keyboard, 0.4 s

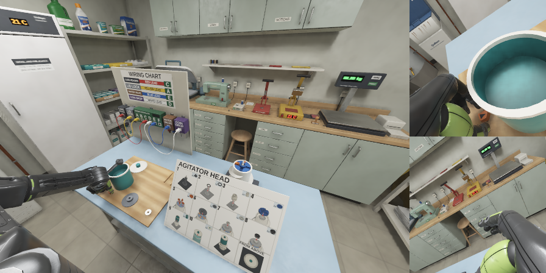R 506 179 144, -60 38 70, 77 4 63, 96, tips 15 -12 123, 21 106 124, 4 106 125, -13 107 122, -28 104 102. L -500 614 456, 6 99 11, 90 0 -44, 13, tips 15 -27 125, 15 -67 126, 7 -43 74, -10 -40 66, -21 -39 59. Base. Camera 650, 0 53 85, 100 0 0

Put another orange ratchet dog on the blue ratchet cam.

L> f7 x1
